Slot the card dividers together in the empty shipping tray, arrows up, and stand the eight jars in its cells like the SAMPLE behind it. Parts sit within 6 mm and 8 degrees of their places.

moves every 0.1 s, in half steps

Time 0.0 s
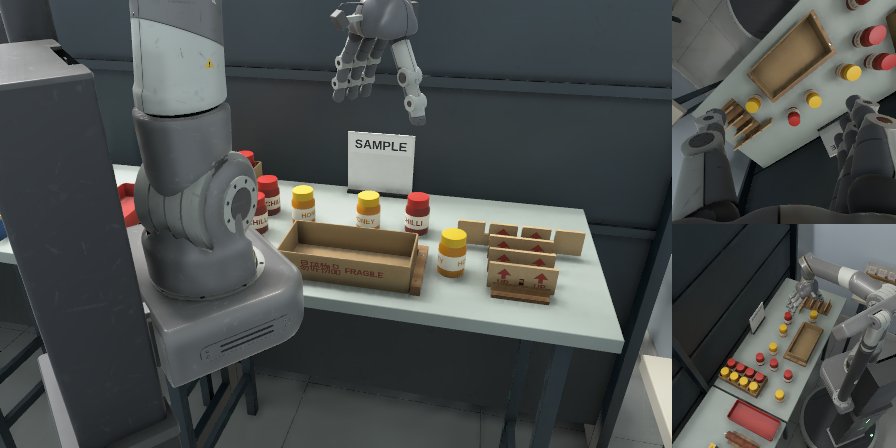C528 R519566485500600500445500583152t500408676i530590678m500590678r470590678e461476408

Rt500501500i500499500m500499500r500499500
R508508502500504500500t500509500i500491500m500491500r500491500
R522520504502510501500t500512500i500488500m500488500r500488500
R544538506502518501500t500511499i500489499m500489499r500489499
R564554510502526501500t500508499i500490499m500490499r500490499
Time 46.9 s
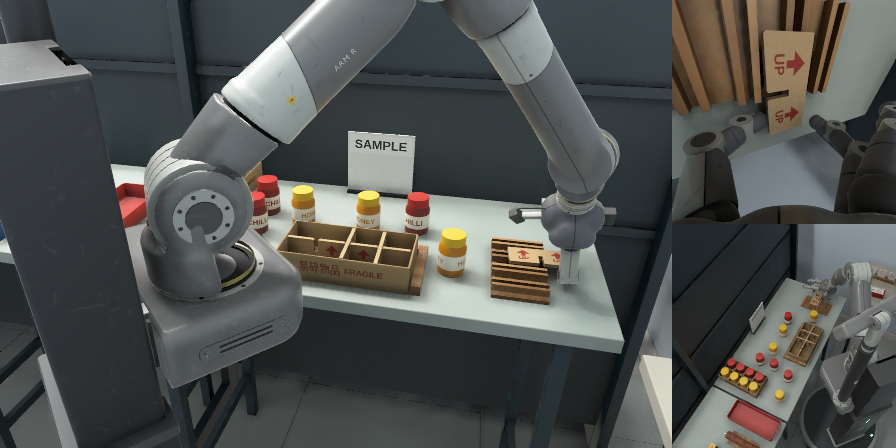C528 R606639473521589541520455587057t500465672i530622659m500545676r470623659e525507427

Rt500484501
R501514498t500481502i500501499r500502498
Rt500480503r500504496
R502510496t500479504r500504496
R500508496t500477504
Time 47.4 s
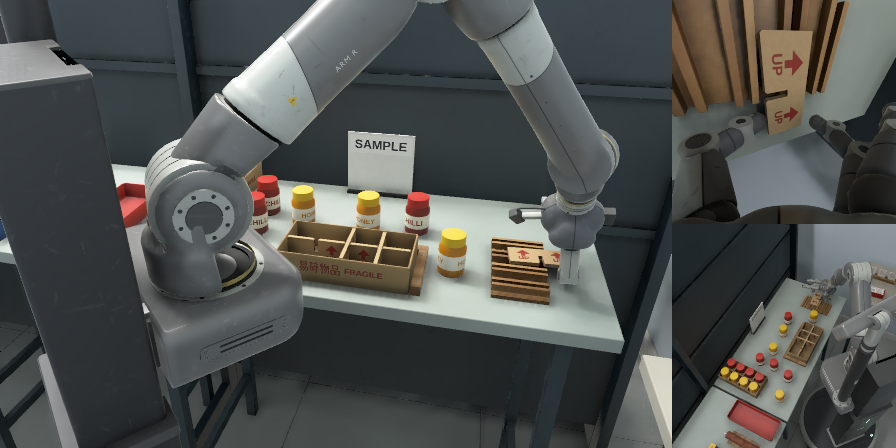C528 R606639474521588542520454587058t500464670i530624657m500545676r470622659e525507427

R500506496t500476505r500504496
R500504496t500475505r500503497
R500496496497500501500t500475504
R500484496492498503500t500476503
R504474497485498508500t500479502
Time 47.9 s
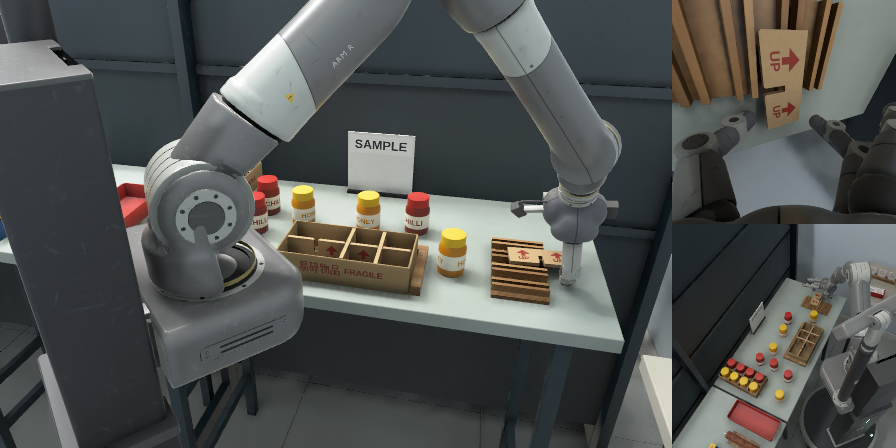C528 R606636473520590539520457588077t500445675i530624657m500545676r470621660e523506430

R511468501472498515500t500489501r500503497
R515468501462498519500t500510498
R517476502457500519500t500517498
R514482498462502517500r500503497
R510488498473502513500t500510499
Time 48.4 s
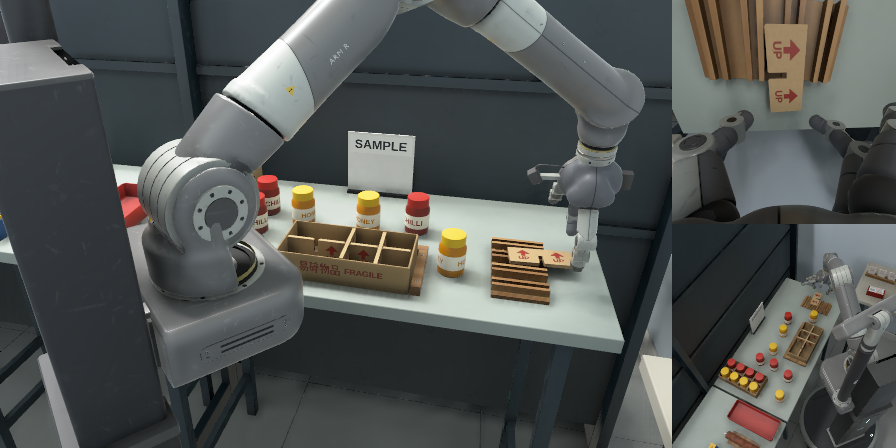C528 R609629472504599509523490597074t500448675i530624657m500545676r470620661e521514448

R507492499483500507500t500505499
R504496500489500504500r500503497
hold
Rr500503497
Rr500507494
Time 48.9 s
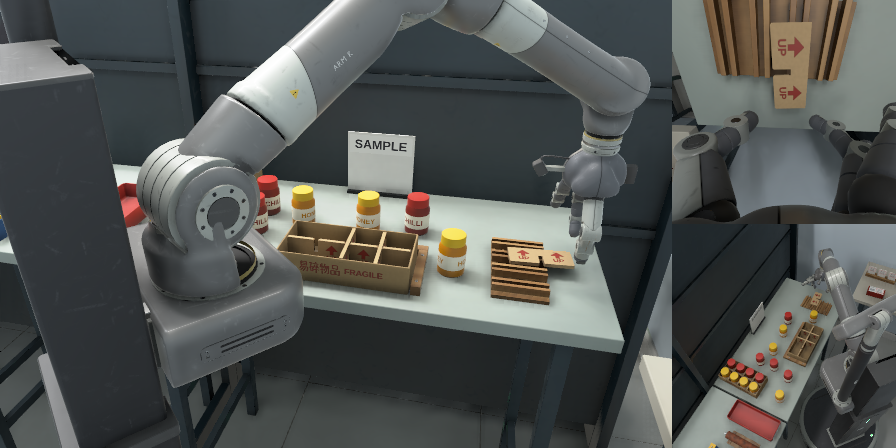C528 R610628472500600500524499597069t500453674i530624657m500545676r470617663e522518451

hold
R500500500499500502500
hold
hold
Rt500498501i500499501m500501500r500499501
Rt500489504i500492507m500511503r500492507
